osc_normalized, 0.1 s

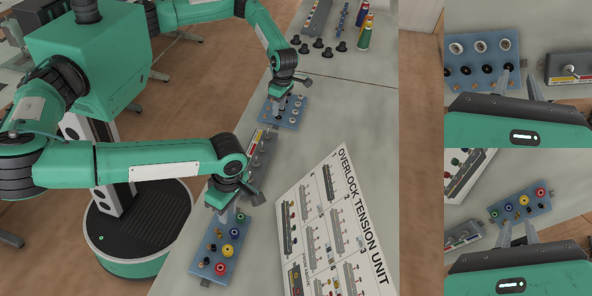R 624 -319 160, 0 -1 -100, -24 -97 1, 27. L 615 236 79, 0 -1 -100, -23 -97 1, 36. Base. Camera 799 -752 848, -28 66 -70, 93 37 -2

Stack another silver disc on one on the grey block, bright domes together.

[0.000, 0.000, 0.000, 0.000, 0.000, 0.000, 0.51, 0.002, 0.034, -0.042, -0.003, 0.003, -0.016, 0.34, 0.000, 0.000, 0.000]
